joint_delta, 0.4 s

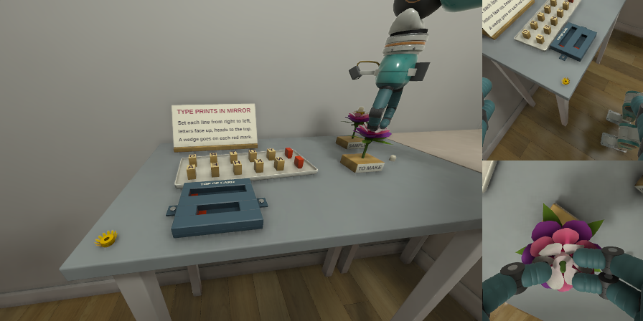R joints 67 86 -51 93 -87 87 -94, 477 -434 100, 0 1 -100, 47 -88 -1, 17, tips 0 -18 130, 12 17 131, -12 15 130. L joints 21 69 24 131 -71 81 -115, 362 234 241, 28 -69 -67, -95 -32 -7, 126, tips 0 75 145, 12 -74 147, -12 -74 147. Torso joints 454. Base. Head -17 26. Camera 194 -27 210, 86 -26 -44, -29 -96 0

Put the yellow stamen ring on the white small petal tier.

R503502502500502504500501t500500500i500500500m500501500
